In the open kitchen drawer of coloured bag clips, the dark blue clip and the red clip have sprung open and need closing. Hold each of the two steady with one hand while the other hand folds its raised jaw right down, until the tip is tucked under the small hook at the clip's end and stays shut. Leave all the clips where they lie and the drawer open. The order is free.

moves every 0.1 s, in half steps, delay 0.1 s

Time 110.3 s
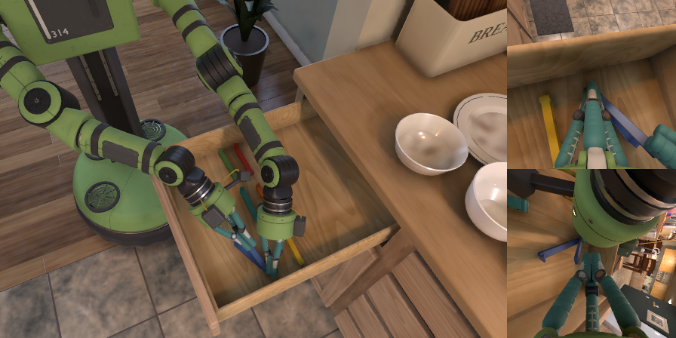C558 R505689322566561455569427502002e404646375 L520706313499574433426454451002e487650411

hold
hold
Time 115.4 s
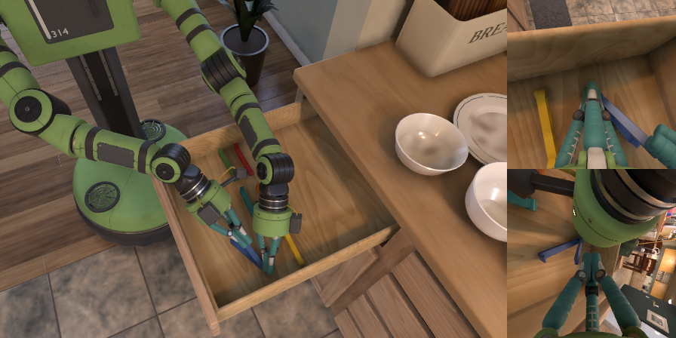C558 R503690324565561455569427502002e400648372 L518706315499574433426454451002e489657416

hold
hold
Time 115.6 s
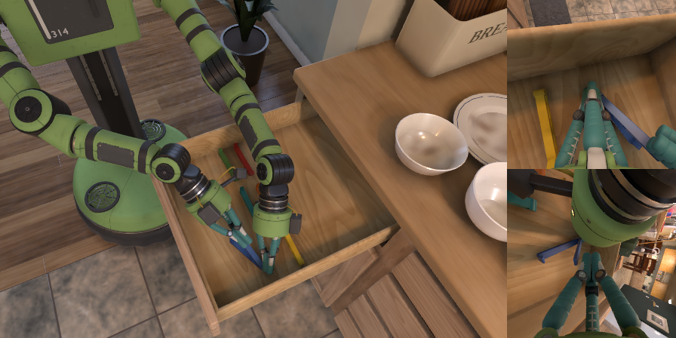C558 R503689324565561455569427502002e400648372 L518707315499574433426454451002e489657416

R498496500507500504500 L500494500
R498494500516500506500 L498486500502500500500
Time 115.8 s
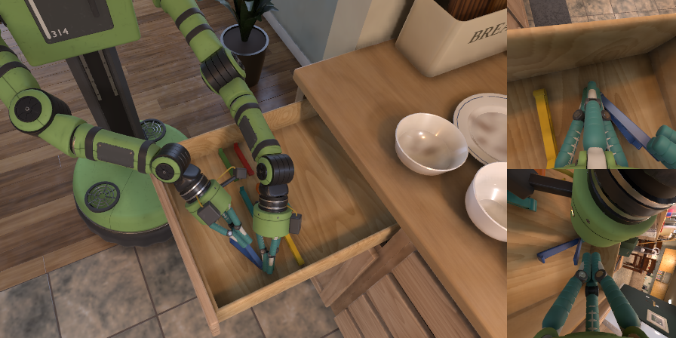C558 R503689324565561455569427502002e400648372 L518707315499574433426454451002e489657416

R498492500523500509500 L498476500508500500500
R499496502523500509500 L497474503516500500500
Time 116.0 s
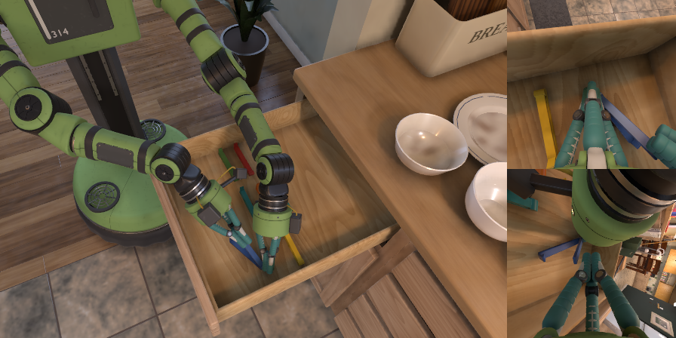C558 R503689324564564458570429499002e401647372 L517706315499575433426455451002e489657416

R497500503516500508500
R499502502 L498490500510500500500
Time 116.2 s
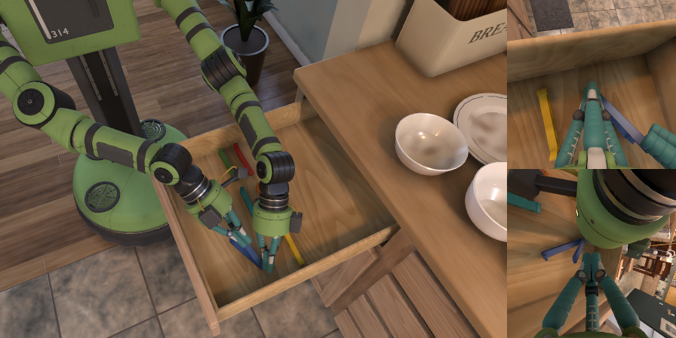C558 R503689324562569462572431494002e403644373 L517703315499577437426457449002e489655415

hold
hold
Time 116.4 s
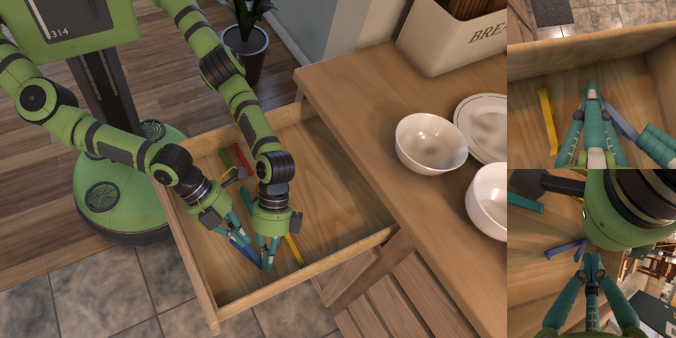C558 R503689324561570464573432492002e405643374 L517703315499579439426458448002e488652413

hold
hold
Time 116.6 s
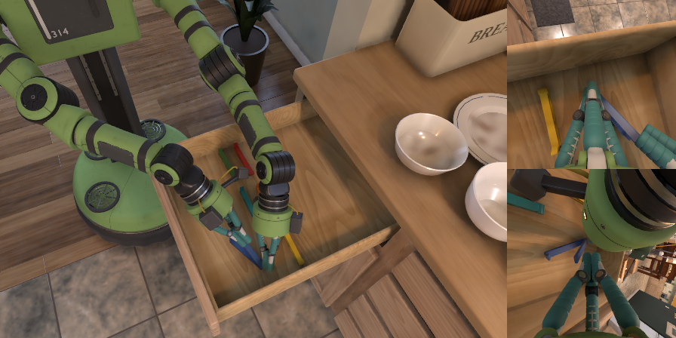C558 R503689324561570464573432492002e405642375 L517703315499579439426459448002e488652413

hold
hold
L500498498
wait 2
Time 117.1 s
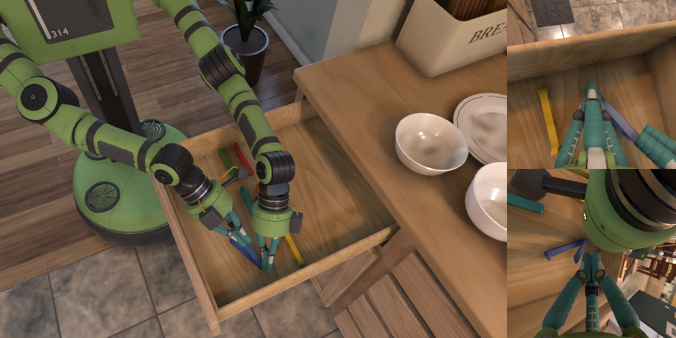C558 R503689324561570464573432492002e405642375 L517702315499579439426459448002e488652413

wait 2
L500498500
R500498500e497506495 Le507508504
